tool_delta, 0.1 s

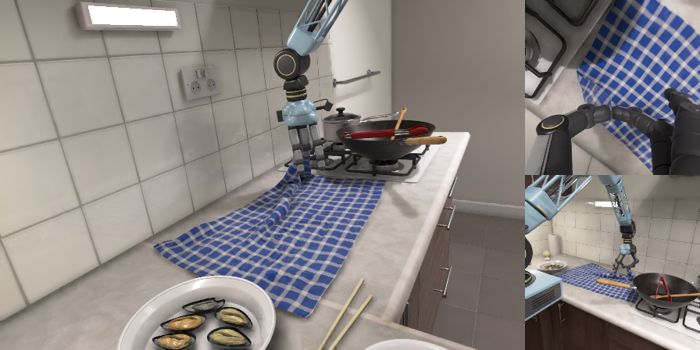R 97 277 993, 5 100 8, 6 8 -99, 0, tips 0 -14 158, 30 95 176, 0 7 161, -30 95 177. Camera 390, -4 31 95, 99 12 0

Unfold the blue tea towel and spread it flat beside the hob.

R501529517498502498501t500509495i500500500m500487492r500500500
